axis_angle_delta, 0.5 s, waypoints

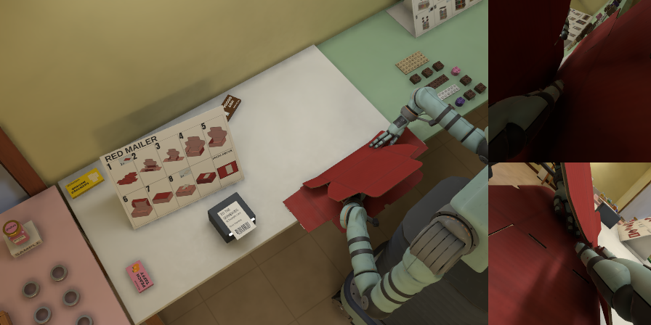R 412 -181 781, -7 16 -98, 20 97 14, 30, tips 47 87 62, 23 128 69, 2 131 83. L 351 60 746, 14 -27 -95, -61 73 -30, 25, tips 46 -87 62, 22 -120 82, 3 -129 85. Base. Camera 5 856 2404, 38 -31 -87, -66 -76 -1

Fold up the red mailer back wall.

right position: -0.1 0.0 -0.6; rotation: -0.92 0.09 0.39 2.7; gripper: 1.3; index: 0.2 -2.0 2.2; middle: 0.5 -0.5 0.6
left position: -0.1 0.3 -1.1; rotation: 0.70 0.71 0.02 3.4; gripper: 1.0; thumb: 0.1 0.0 -0.1; index: 0.0 0.4 0.6; middle: -0.2 2.2 1.8
base: -0.1 0.0 0.0
